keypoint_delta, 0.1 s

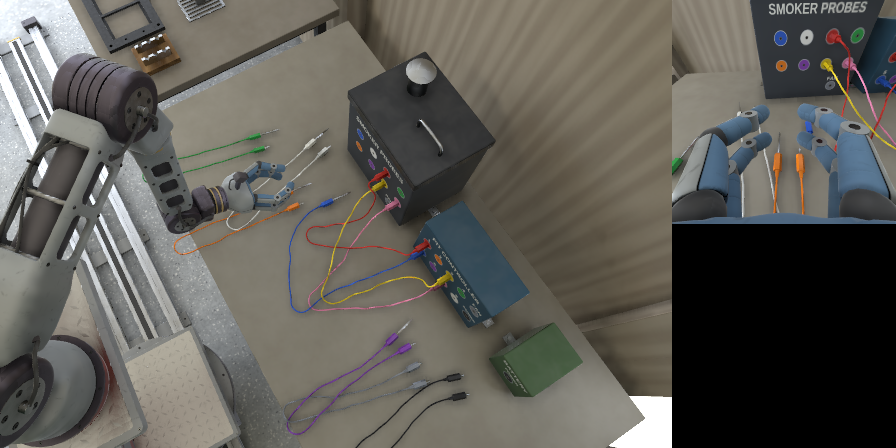R -127 1058 471, 84 35 43, 46 -1 -89, 31, tips 18 -23 147, 18 23 146, -18 23 147, -18 -23 146. Base. Camera 1175, 0 95 32, 100 0 0

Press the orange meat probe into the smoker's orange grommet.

R486542507500500500500500500t500500500i500501500m500500500r500500500 B500500500
